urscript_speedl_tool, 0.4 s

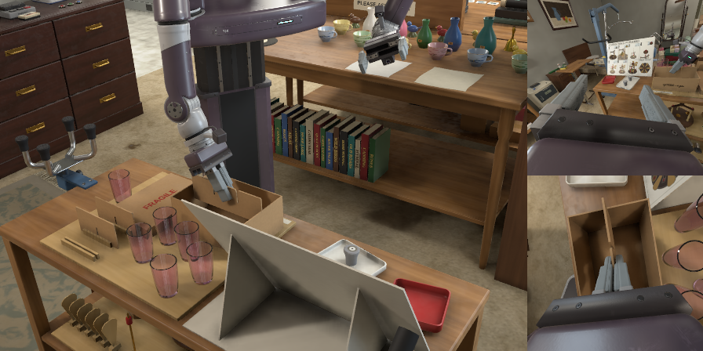R -117 691 1148, 40 86 -30, -61 0 -79, 6. L 278 492 1446, -21 7 -97, -90 37 22, 94. Base. Camera 796, -2 49 87, 100 5 0

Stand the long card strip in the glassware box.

speedl(in_tool([-0.046, 0.000, 0.081, 0.00, 0.00, 0.00]), a=5) # right
rq_move(242) # right
speedl(in_tool([0.000, 0.000, 0.000, 0.00, 0.00, 0.00]), a=5) # left
rq_move(0) # left
set_base([0.000, 0.000, 0.000])
